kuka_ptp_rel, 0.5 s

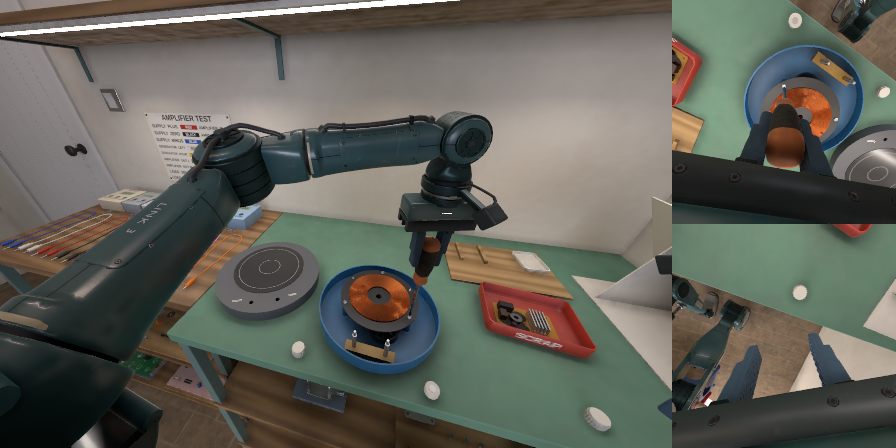R joints 94 72 -79 120 -81 103 10, 367 -310 175, -1 -1 -100, 64 -77 0, 54. L joints 106 10 -90 79 105 -97 -86, 469 -7 217, 0 1 -100, -41 91 1, 29. Torso joints 329. Base. Camera 113 32 481, 80 30 -51, 35 -94 0

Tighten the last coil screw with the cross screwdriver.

R: PTP_REL {A1 -0.07, A2 0.06, A3 -0.04, A4 0.06, A5 -0.07, A6 -0.09, A7 -0.02}
L: PTP_REL {A1 3.31, A2 0.27, A3 -4.71, A4 0.79, A5 4.03, A6 3.47, A7 61.77}
L: GRIP(0.0)
